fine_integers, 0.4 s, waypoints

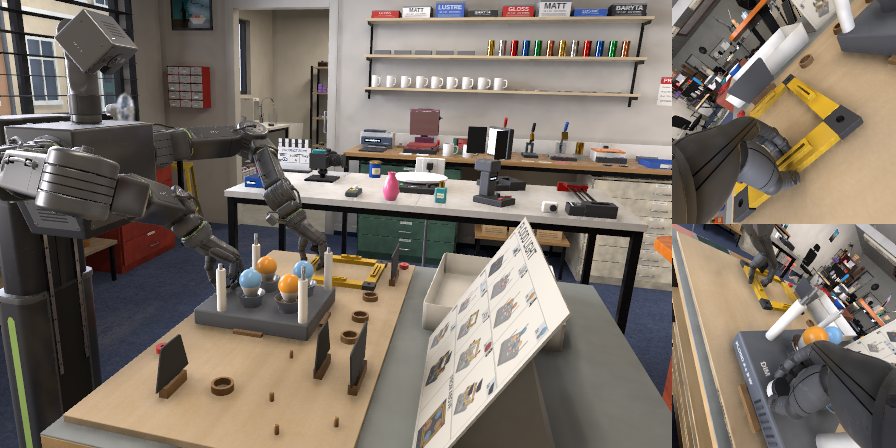R 386 -32 64, 0 0 -100, 86 52 -1, 20, tips 13 24 104, 20 56 105, 6 57 105, -8 34 54, -18 33 49. L 498 254 24, 0 0 -100, -100 2 0, 20, tips 12 -24 105, 20 -57 105, 5 -57 105, -9 -36 47, -18 -35 43. Base. Camera 859 -964 476, -23 94 -26, 97 25 3
38621,-3155,6378,-15398,-27348,73,1955,1291,2419,10402,2019,5557,10515,561,5710,10476,-813,3401,5351,-1820,3333,4864,49834,25412,2429,22026,-22380,-18,2035,1242,-2396,10468,1989,-5685,10515,487,-5696,10534,-871,-3586,4714,-1840,-3524,4278,0,0,0

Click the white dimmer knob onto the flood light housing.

38720,-3109,6788,-15484,-27298,76,454,1389,4024,10010,1936,4842,10304,472,5014,10281,-808,3365,5062,-1720,3433,4664,49912,25453,2313,22047,-22384,4,571,1513,-5193,9288,1794,-4447,10155,473,-4431,9990,-900,-3527,4693,-1807,-3524,4268,-1,0,1
